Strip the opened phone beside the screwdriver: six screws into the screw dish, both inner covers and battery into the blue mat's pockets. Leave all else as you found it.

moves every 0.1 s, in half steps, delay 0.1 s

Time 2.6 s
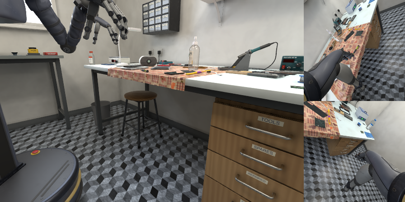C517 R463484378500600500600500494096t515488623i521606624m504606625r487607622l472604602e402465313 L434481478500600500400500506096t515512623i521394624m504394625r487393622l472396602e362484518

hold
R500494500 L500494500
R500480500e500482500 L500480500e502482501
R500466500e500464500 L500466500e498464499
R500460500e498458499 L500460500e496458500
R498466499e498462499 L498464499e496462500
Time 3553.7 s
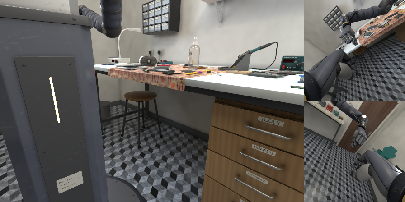C517 R362475485472594480415466460001t515535624i516558625m506544574r490540566l479539560e448467459 L325475459525595518434531431001t515465625i516442626m506456574r490460566l478461559e299439357

B549500500
B545500501
B539500501
B534500500
B528500500
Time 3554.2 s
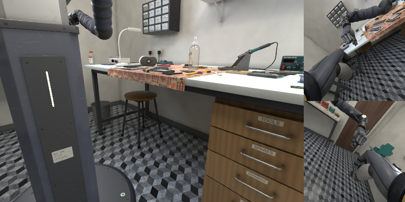C517 R346475507472594479415466460001t515535624i516558625m506544574r490540566l479539560e432467480 L309475480525595518435531431001t515465625i516442626m506456574r490460566l478461559e284439378

B521500500
B515500500
B509500500
hold
B500500495
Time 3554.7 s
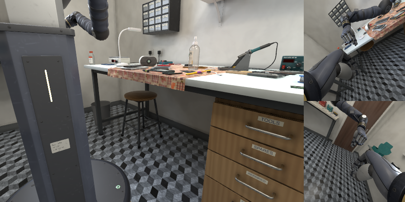C517 R340475515472594480415466460001t515535624i516558625m506544574r490540566l479539560e426467489 L303475489525595518435531431001t515465625i516442626m506456574r490460566l478461559e277439387

B500500488
B500500480
B500500473
B500500465
L503500502 B500500459
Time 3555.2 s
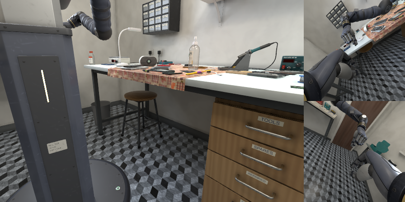C517 R347475519471594481413466465001t515535624i516558625m506544574r490540566l479539560e432467488 L309475494526595517431531435001t515465625i516442626m506456574r490460566l478461559e278439394

R503500499 B500500453
B500500448
R502500501 B500500442
R502498501 B500500437
B500500432
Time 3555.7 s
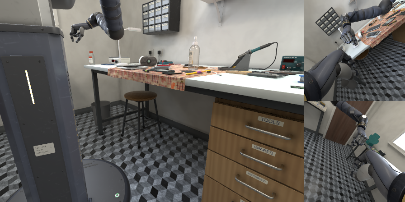C517 R374475528468594487408466482001t515535624i516558625m506544574r490540566l479539560e451467481 L332475511529595512420531449001t515465625i516442626m506456574r490460566l478461559e282439418

R503500499 L503498499 B500500429
B500500425
B500500423
B500500420
B500500419
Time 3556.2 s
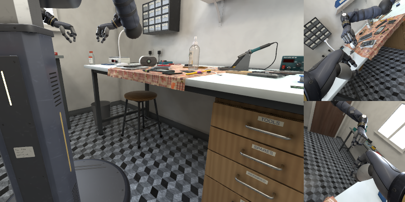C517 R416475531466594496406466508001t515535624i516558625m506544574r490540566l479539560e477467465 L371475527531595503409531473001t515465625i516442626m506456574r490460566l478461559e297439452

B500500418
B500500418
B500500418
B500500420
B500500422
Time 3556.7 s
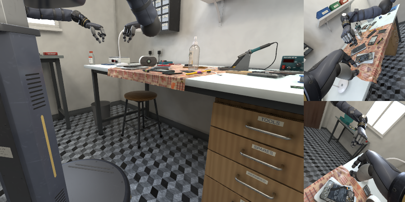C517 R462475521466594507413466537001t515535624i516558625m506544574r490540566l479539560e500467439 L418475531530595493405531503001t515465625i516442626m506456574r490460566l478461559e324439483

B500500424
B500500427
B500500432
B500500436
B500500441
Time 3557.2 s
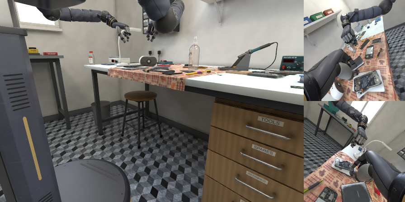C517 R499475500470594516428466560001t515535624i516558625m506544574r490540566l479539560e512467411 L460475522527595485410530530001t515465625i516442626m506456574r490460566l478461559e356439502

B500500446
B500500452
L497500501 B500500458
R497498501 B500500465
B500500472
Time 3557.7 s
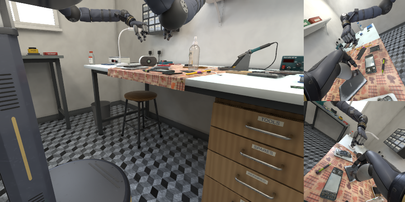C517 R521475479474594522441466573001t515535624i516558625m506544574r490540566l479539560e515467389 L487475509524595480417530547001t515465625i516442626m506456574r490460566l478461559e381439510

R499500502 B500500479
R499500502 B500500486
R498500503 L496500502
hold
hold
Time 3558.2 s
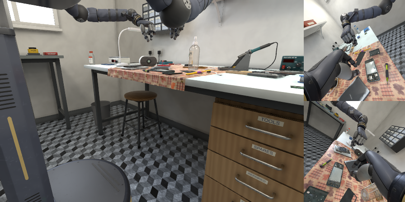C517 R527475471475594524446466577001t515535624i516558625m506544574r490540566l479539560e516467382 L495475503522595478421530553001t515465625i516442626m506456574r490460566l478461559e390439512

hold
hold
R495530504 L512528489
R487560509 L523558479
R486572510 L527570477
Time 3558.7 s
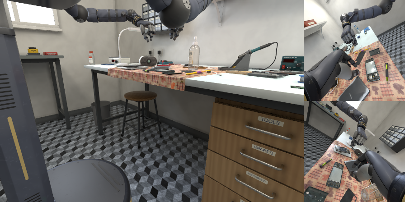C517 R527478472475594524446466577001t515535624i516558625m506544574r490540566l479539560e515468382 L495477502522595478421531553001t515465625i516442626m506456574r490460566l478461559e391440511

R489572510501500498500 L525568476
R486570510 L526568474500500500500
R486570510 L526566474e532526480
R487568509501500498500 L525568476
R487562509e489510498 L523566479499500502500
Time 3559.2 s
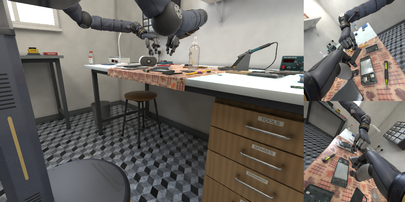C517 R523497475476594524446466577001t515535624i516558625m506544574r490540566l479539560e509473382 L503497495522595478421531553001t515465625i516442626m506456574r490460566l478461559e399449506

R491546506e499502497 L517552485
R498532503e502500497 L510532492
R496524502 L503526495
R496522502 L502524497
R495522504 L502524497
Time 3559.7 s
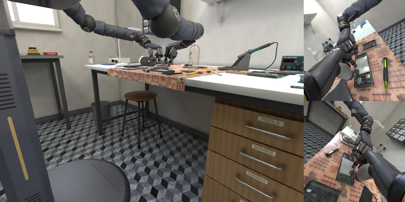C517 R521510476476594525446466577001t515535624i516558625m506544574r490540566l479539560e508474381 L507510492521595477421530553001t515465625i516442626m506456574r490460566l478461559e405455500

R496522502 L502524497
R499514502 L501516498
hold
L500498500
hold
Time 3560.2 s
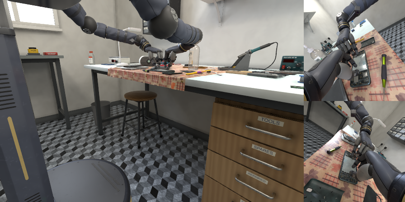C517 R520514477476594525446466577001t515535624i516558625m506544574r490540566l479539560e507475382 L507515491521595477421530553001t515465625i516442626m506456574r490460566l478461559e406457498

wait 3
R498504499 L500504500
R498510499 L500508500
R500510500 L500508500
R500506500 L500506500
R500504500 L500506500
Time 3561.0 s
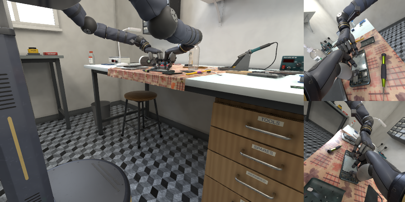C517 R520516477476594525446466577001t515535624i516558625m506544574r490540566l479539560e506475383 L507516491521595477421530553001t515465625i516442626m506456574r490460566l478461559e407457498

R500506500 L500506500
hold
Lt499500500
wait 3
Lt499501500
hold
Rt499499501
R501502498
Lt499502501
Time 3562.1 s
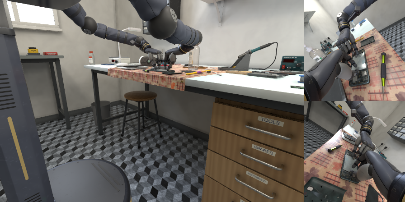C517 R520516477476594525446466577000t515536624i516558625m506544574r490540566l479539560e506475383 L507516491521595477421530553000t515464624i516442626m506456574r490460566l478461559e407458497

hold
hold
R499502502 L501504498
R498502503 L502504497t499502500
R498502503t500497500 L503504495
R497504505
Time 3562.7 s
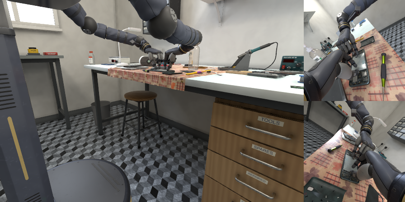C517 R520516477476594525446466577000t515536625i516558625m506544574r490540566l479539560e506475383 L508516491521595477421530553001t515465625i516442626m506456574r490460566l478461559e407458497

R497504505 L505504496
R497504505 L505504496
R497504505 L505504496
R495504504 L506506494t500499500
R495504504 Lt500498500
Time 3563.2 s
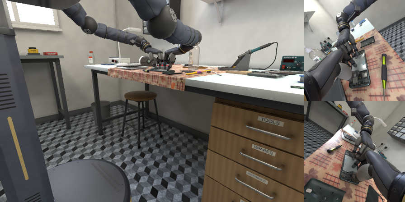C517 R520516478477594525446467577003t515533624i516558625m506544574r490540566l479539560e506475383 L508516491521595478421530553004t514468625i516442626m506456574r490460566l478461559e408458497

Rt500502500 Lt500496499
Lt501495499
hold
R498506503t501504500 Lt501494499
hold
Rt501505499 Lt501493499
Lt501493498
Rt501505499 L503506495t501492498
R498504503 L503504495
R498502503t501504499 Lt501495499
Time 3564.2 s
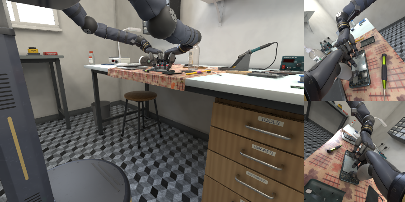C517 R520516478477594524446467577001t515535625i516558625m506544574r490540566l479539560e506475383 L508516490521595478421530553001t515465624i516442626m506456574r490460566l478461559e408458497

R496500502 L504498498
R496498502 L502496497
R498496503 L502496497
R498494503 L502494497
R496494502 L502492497
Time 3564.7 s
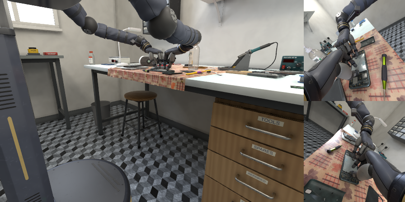C517 R520516478477594524446467577001t515535625i516558625m506544574r490540566l479539560e506475383 L508516490521595478421530553002t515466625i516442626m506456574r490460566l478461559e407458497

R496496502 L502494497t502494498
hold
hold
Rt501506498
hold
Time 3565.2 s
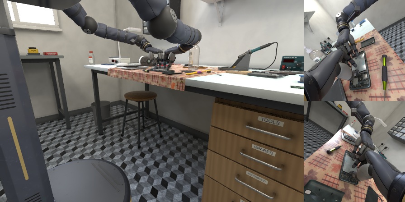C517 R520515478477594524446467577002t515534625i516558625m506544574r490540566l479539560e506475383 L508515490521595478421530553001t515465624i516442626m506456574r490460566l478461559e407457498

hold
R496494502t501507498 L504494498
R496490502 L504490498
R498490503 L502490497
R498490503 L502490497
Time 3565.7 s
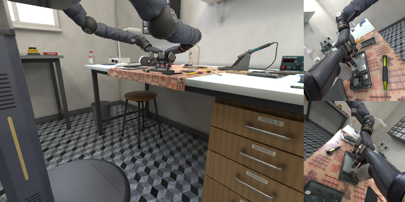C517 R520515478477594524446467577002t515534625i516558625m506544574r490540566l479539560e506475383 L508514490521595478421530553002t515465624i516442626m506456574r490460566l478461559e407457498

R496490502t502508498 L502490497t501493498
R496490502 L502490497
R496490502 L502490497
R498490503 L502490497t502493498
R497490505 L502490497
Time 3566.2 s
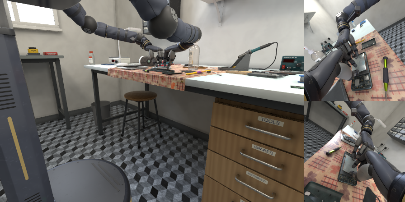C517 R520513478477594524446467577002t515534625i516558625m506544574r490540566l479539560e507475383 L508512490521595478421530553002t515465624i516442626m506456574r490460566l478461559e407456499

R497490505t502508498 L504492498t502492498
R496492502 L503494495
Rt502509497 L503496495
hold
hold
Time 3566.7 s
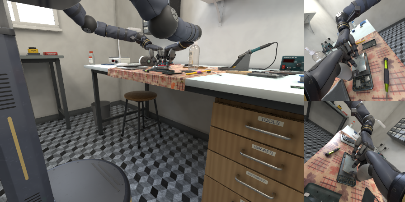C517 R520511478477594524446467577002t515534625i516558625m506544574r490540566l479539560e507474383 L508511490521595478421530553002t515466624i516442626m506456574r490460566l478461559e406456499

hold
R496480502t501509498 L503478495t502491498e496486509
R496460502 L503460495
R495452504 L503454495
R497454505 L502454494t502490497
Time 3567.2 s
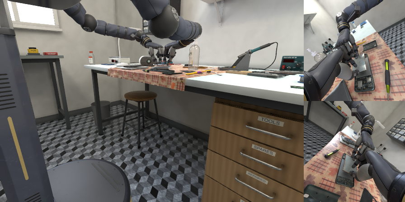C517 R520507478477594524446467577001t515535624i516558625m506544574r490540566l479539560e507474382 L508507490521595478421530553002t515466625i516442626m506456574r490460566l478461559e406453501

R498454503 L502454497
R496452502t502509497 L504454498
R495454504 L503454495
R495454504 L503452495
R496452502t503510497 L503452495t503490497e496472514
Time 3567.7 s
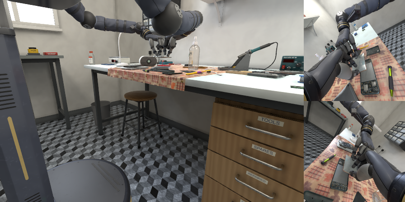C517 R520496478477594524446467577002t514534625i516558625m506544574r490540566l479539560e510472382 L508495491521595478421530553001t515465625i516442626m506456574r490460566l478461559e404449504

R498456503 L503456495e497476512
R498472503 L503472495
hold
hold
R495496504t502511497
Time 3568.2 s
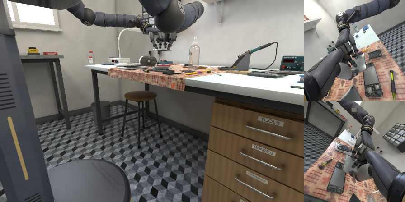C517 R520488478477594524446467577002t515534625i516558625m506544574r490540566l479539560e512470383 L508487490521595478421530553001t515465625i516442626m506456574r490460566l478461559e403444507

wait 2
B500500498
Lt502490497 B500500494
B500500488
Rt502511496 B500500482
Lt502490496 B500500475
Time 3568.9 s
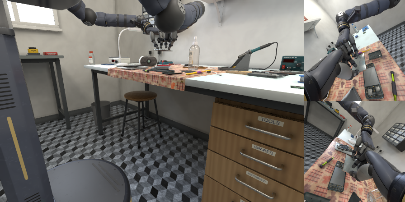C517 R521488476477594524447467578001t515535625i516558625m506544574r490540566l479539560e512470381 L510487489520595477422530554001t515465625i516442626m506456574r490460566l478461559e405444507

R496496502 B500500470
B500500464
R496496502 B500500459
L504498491 B500500454
B500500449
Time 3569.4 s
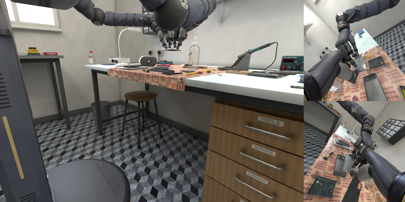C517 R532487461481594527457467584001t515535624i516558625m506544574r490540566l479539560e511470368 L523487475517595475429530564001t515465624i516442626m506456574r490460566l478461559e421444506

R496498502 Lt502489497 B500500444
B500500439
R498496503t503511497 B500500435
R498496503 B500500432
B500500429
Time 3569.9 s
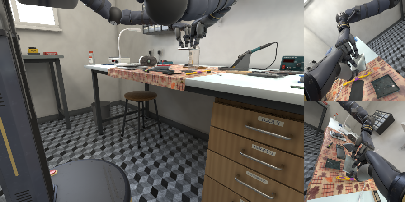C517 R547488431487594531477467592001t515535624i516558625m506544574r490540566l479539560e505470345 L540487447511595472445530578001t515465624i516442626m506456574r490460566l478461559e448444500

B500500426
L501496491t502489498 B500500423
Rt502510497 B500500421
B500500419
B500500417
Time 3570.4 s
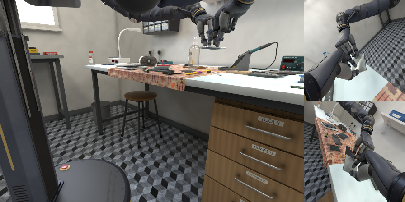C517 R555488389496594533504467594000t515536624i516558625m506544574r490540566l479539560e490470319 L554487406503595470469530591002t515466625i516442626m506456574r490460566l478461559e480444483

Rt502510498 L497498493498500499500 B500500416
B500500417
Lt502489496 B500500417
B500500417
Rt502510497 B500500418
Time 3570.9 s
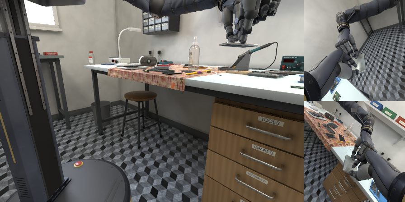C517 R549488342507594533534467588001t515535625i516558625m506544574r490540566l479539560e466470296 L553487359493595471500530596001t515465625i516442626m506456574r490460566l478461559e508444455

Lt503490497 B500500420
L496496495 B500500422
Rt501510496 B500500424
B500500427
Lt502491497 B500500430
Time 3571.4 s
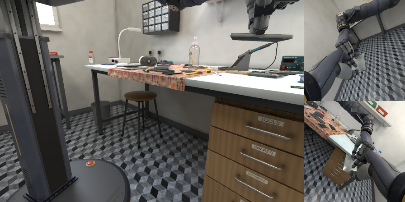C517 R530488301517594529559467574001t515535625i516558625m506544574r490540566l479539560e437470282 L539487315485595474529530591000t515465625i516442626m506456574r490460566l478461559e526444421

Rt502510497 B500500434
B500500438
B500500442
B500500446
L497498498 B500500452
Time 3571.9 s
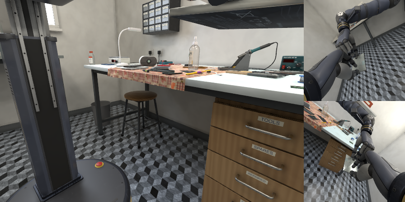C517 R506488273523594524575467557001t514535624i516558625m506544574r490540566l479539560e411470278 L518487285479595479551530581001t515465624i516442626m506456574r490460566l478461559e531444390

Rt503510497 B500500457
R506496506 L496498500 B500500462
B500500468
B500500474
R506496506 B500500479
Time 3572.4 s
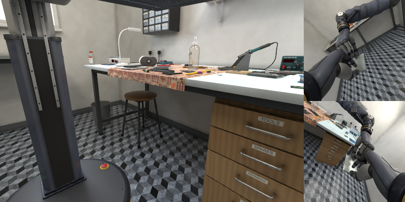C517 R487488258527594520584467544001t515535624i516558625m506544574r490540566l479539560e394470279 L501487268476595482563530572001t515465624i516442626m506456574r490460566l478461559e531444371

L496498500 B500500485
R507498507 L497498501 B500500492
B501500497
Rt502510498 B505500500
R505496503 B513500501
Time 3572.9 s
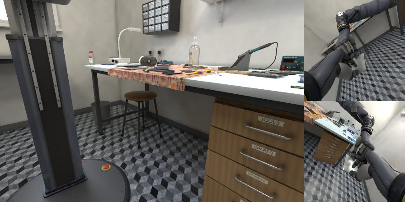C517 R481488255528594518586467540001t515535624i516558625m506544574r490540566l479539560e389470280 L496487264475595483567530569001t515465624i516442626m506456574r490460566l478461559e531444365

B522500501
B530500500
Rt502510497 B537500500
B544500500
L495498497t502491498 B550500500
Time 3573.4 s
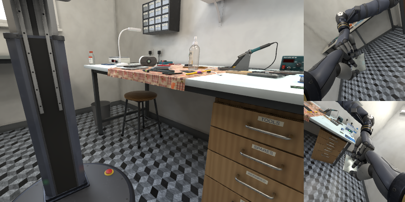C517 R489487244528594518586467540001t515535625i516558625m506544574r490540566l479539560e397470269 L504487253475595483567530569001t515465624i516442626m506456574r490460566l478461559e538444354

B556500500
B560500500
Rt502509497 B563500500
B566500501
B568500501
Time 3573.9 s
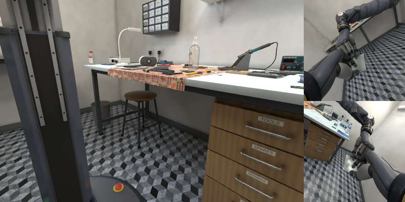C517 R507487218528594519586467540001t515535625i516558625m506544574r490540566l479539560e415470243 L522487227475595483566530569002t515466625i516442626m506456574r490460566l478461559e557444328

Rt502508497 B569500500
Lt502490497 B568500500
B567500500
B564500500
B561500500
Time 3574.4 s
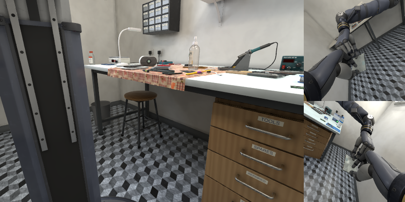C517 R530488187528594519586467540001t515535624i516558625m506544574r490540566l479539560e437470212 L544487196475595483566530569001t515465625i516442626m506456574r490460566l478461559e578444297

B556500500
B551500500
B545500500
Rt502509497 B539500500
B531500500
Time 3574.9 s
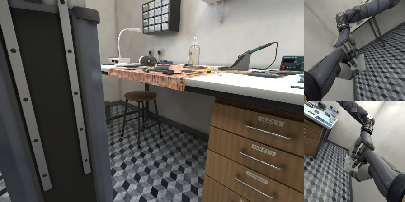C517 R547488163528594519586467540002t515534624i516558625m506544574r490540566l479539560e455470188 L562488171475595484566530569001t515465625i516442626m506456574r490460566l478461559e596444273

B524500500
Rt502510497 B516500500
B507500500
Rt502510498
B500500500
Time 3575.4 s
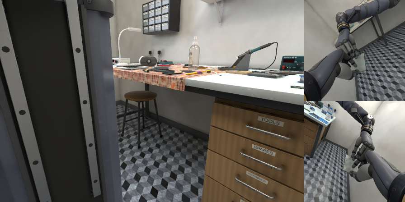C517 R554488153528594519586467540002t515535624i516558625m506544574r490540566l479539560e461470178 L568488162474595484566530569001t515465625i516442626m506456574r490460566l478461559e603444263

B501500500
B502500500
Lt502491497 B503500500
Rt502510497 B504500500
B504500500
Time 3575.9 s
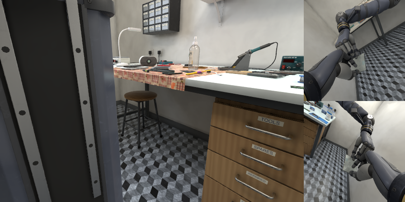C517 R554488153528594519586467540002t515535625i516558625m506544574r490540566l479539560e462470177 L569487162475595483566530569001t515465625i516442626m506456574r490460566l478461559e603444263

B504500500
Lt503491497 B505500500
B506500500
B506500500
B506500500
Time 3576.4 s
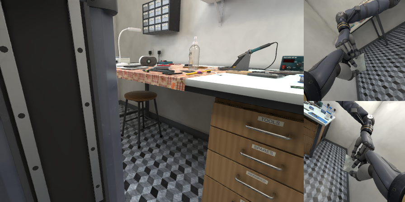C517 R556487151528594519586467540001t515535625i516558625m506544574r490540566l479539560e463470175 L570487160475595483566530569002t515466624i516442626m506456574r490460566l478461559e605444260

B507500500
B508500500
Lt502490497 B508500500
B508500500
B508500500
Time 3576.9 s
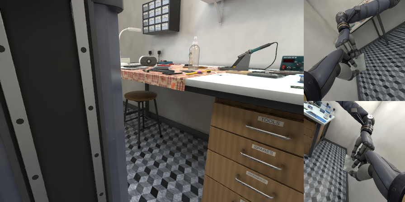C517 R558487147528594519586467540001t515535625i516558625m506544574r490540566l479539560e466470172 L572487156475595483566530569002t515466624i516442626m506456574r490460566l478461559e607444257

Lt501490497 B509500500
B510500500
B510500500
B510500500
B510500500
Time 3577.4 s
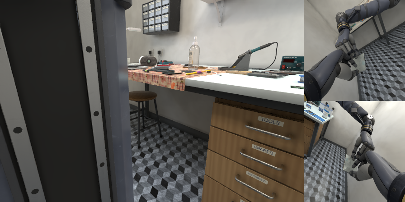C517 R561487143528594519586467540001t515535625i516558625m506544574r490540566l479539560e469470168 L575487152475595483566530569002t514466624i516442626m506456574r490460566l478461559e610444253

B510500500
Rt502509496 B510500500
Lt503489497 B511500500
B511500500
B511500500
